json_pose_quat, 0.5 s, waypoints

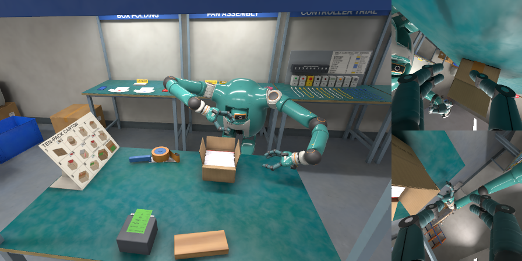R 470 23 252, -17 85 -50, -83 15 53, 48, tips 0 -33 146, 12 32 147, -12 33 147. L 512 250 90, -25 -84 -48, 94 -9 -34, 49, tips 0 33 146, 12 -33 147, -12 -33 147. Base. Camera 1510 233 765, -82 -33 -46, -37 93 -1
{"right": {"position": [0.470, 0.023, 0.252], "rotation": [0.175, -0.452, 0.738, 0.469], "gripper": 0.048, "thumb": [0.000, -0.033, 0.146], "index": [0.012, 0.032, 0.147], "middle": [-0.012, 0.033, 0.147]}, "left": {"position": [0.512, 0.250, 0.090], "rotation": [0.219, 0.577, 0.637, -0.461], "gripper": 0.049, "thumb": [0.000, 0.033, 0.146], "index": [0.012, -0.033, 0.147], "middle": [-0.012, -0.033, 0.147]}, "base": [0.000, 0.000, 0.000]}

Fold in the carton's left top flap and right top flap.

{"right": {"position": [0.515, -0.030, 0.246], "rotation": [0.049, -0.217, 0.850, 0.478], "gripper": 0.020, "thumb": [0.000, -0.017, 0.144], "index": [0.012, 0.019, 0.146], "middle": [-0.012, 0.019, 0.146]}, "left": {"position": [0.590, 0.166, 0.136], "rotation": [0.235, 0.595, 0.731, -0.239], "gripper": 0.018, "thumb": [0.000, 0.019, 0.145], "index": [0.012, -0.020, 0.147], "middle": [-0.012, -0.018, 0.146]}}
